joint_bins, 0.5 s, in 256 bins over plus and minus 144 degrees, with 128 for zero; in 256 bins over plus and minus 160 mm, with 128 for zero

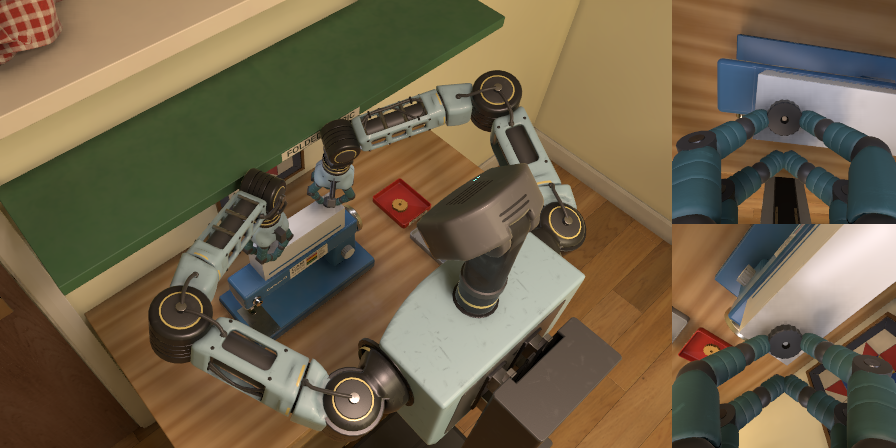R joints 108 30 -110 98 92 -76 22, 515 -103 274, 21 -6 -98, 70 71 11, 20, tips 18 -17 129, 19 20 132, -19 5 126, -19 -5 127. L joints 103 32 -103 99 -84 80 -17, 485 92 269, 7 -2 -100, 12 -99 3, 21, tips 18 19 130, 19 -18 131, -19 -5 127, -19 5 127. Torso joints 769. Base. Camera -141 444 1349, 44 -38 -81, -65 -76 0

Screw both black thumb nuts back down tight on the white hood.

128 128 128 128 131 126 166 13 128 128 128 128 128 128 128 128 128 128 128 128 128 128 128 128 125 130 89 13 128 128 128 128 128 128 128 128 128 128 128 128 128 128 128 128
